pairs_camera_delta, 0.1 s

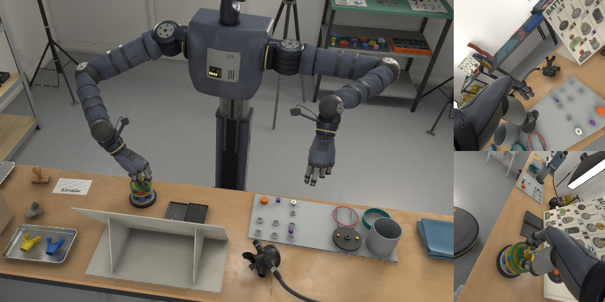R -305 99 1408, -4 75 66, 93 26 -25, 21, tips 19 29 125, 26 64 126, 5 67 126, -10 43 57, -22 42 50. L 263 78 1254, -3 75 66, 27 -63 73, 31, tips 15 -24 125, 24 -70 126, 6 -70 125, -10 -40 66, -21 -39 59. Base. Camera 1112, 3 -75 -66

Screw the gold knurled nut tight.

R: position x=+1 y=+0 z=-1 rotation rx=+0.6 ry=-14.9 rz=-13.2 grip=+9 thumb thumb_x=-3 thumb_y=-4 thumb_z=+0 index index_x=-2 index_y=+6 index_z=+0 middle middle_x=+1 middle_y=+3 middle_z=+0 ring ring_x=+0 ring_y=-1 ring_z=+4 little little_x=+0 little_y=-2 little_z=+4 | L: grip=-1 middle middle_x=+0 middle_y=+0 middle_z=+0 ring ring_x=+0 ring_y=-1 ring_z=+0 little little_x=+0 little_y=+0 little_z=+0 | base forward=+0 left=+0 turn_left=+0.0
